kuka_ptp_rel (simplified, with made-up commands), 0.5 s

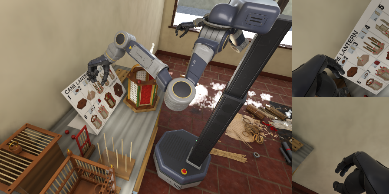R joints -67 -54 96 121 72 -55 -12, 416 -353 335, 35 7 -93, 91 20 36, 19, tips 15 30 124, 24 64 126, 7 64 125, -10 40 66, -22 39 59. L joints 85 67 -77 101 41 -75 13, 469 491 308, -5 33 -94, -99 -16 0, 30, tips 14 -24 125, 23 -69 126, 6 -69 126, -10 -40 66, -21 -39 59. Torso joints 721. Base. Camera -5 890 735, 36 -67 -65, -84 -53 9

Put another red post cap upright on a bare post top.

R: PTP_REL {A1 0.02, A2 -0.07, A3 0.09, A4 0.08, A5 0.07, A6 -0.05, A7 0.06}
R: GRIP(19.2)
L: PTP_REL {A1 -3.91, A2 -9.26, A3 -5.33, A4 -19.38, A5 -20.70, A6 3.74, A7 18.36}
